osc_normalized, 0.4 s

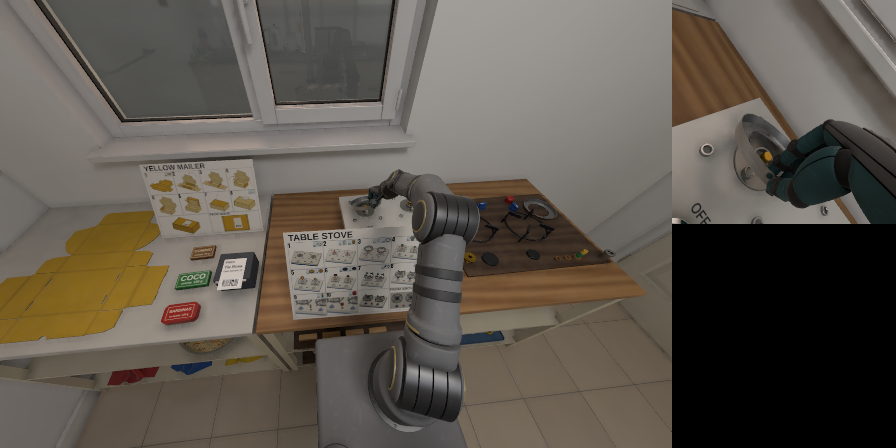R 635 -58 141, 0 0 -100, 97 23 0, 0, tips 11 34 104, 20 43 105, 4 46 105. Base. Head -6 49. Camera 18 151 755, 66 -7 -75, -10 -100 0

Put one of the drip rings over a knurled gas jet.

[0.002, -0.004, -0.159, 0.000, 0.000, 0.000, 1.00, 0.000, 0.000, 0.000, 0.000, 0.000, 0.000, 0.000, 0.000, 0.000, 0.000, 0.000, 0.000, 0.000, 0.000]
